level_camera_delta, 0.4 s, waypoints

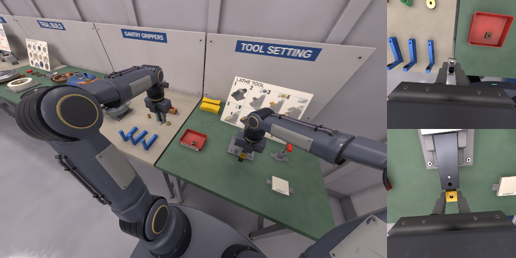R 234 522 333, 0 100 0, 91 0 -41, 24. L -157 433 477, 0 100 0, 91 0 -41, 17. Base. Camera 627, 0 72 69, 100 0 0

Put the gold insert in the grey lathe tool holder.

R501506502500500500476 L500500500500500500483 B500500500
